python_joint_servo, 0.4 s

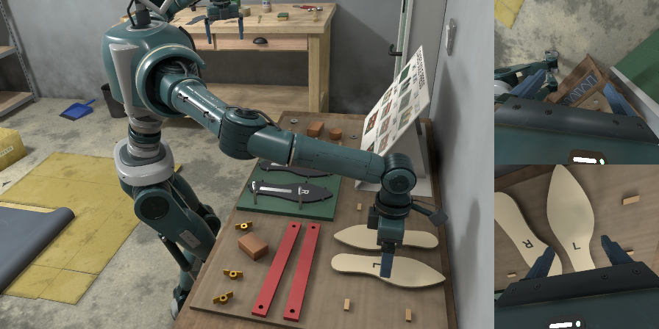R joints 79 80 -95 51 -81 77 7, 363 -695 63, 0 1 -100, -61 -79 -1, 88. L joints 98 73 -70 119 -74 113 133, 347 322 286, 0 1 -100, 99 -12 -1, 110. Torso joints 428. Base. Camera -94 -1243 730, 25 81 -53, 94 -34 -8
right.servo_j([1.384, 1.401, -1.664, 0.887, -1.411, 1.341, 0.126])
right.gripper.move(0.088)
left.servo_j([1.712, 1.273, -1.226, 2.085, -1.283, 1.970, 2.325])
left.gripper.move(0.110)
torso.move(0.428)
base.move(0.000, 0.000, 0.000)

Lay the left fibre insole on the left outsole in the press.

right.servo_j([1.376, 1.396, -1.666, 0.887, -1.410, 1.330, 0.129])
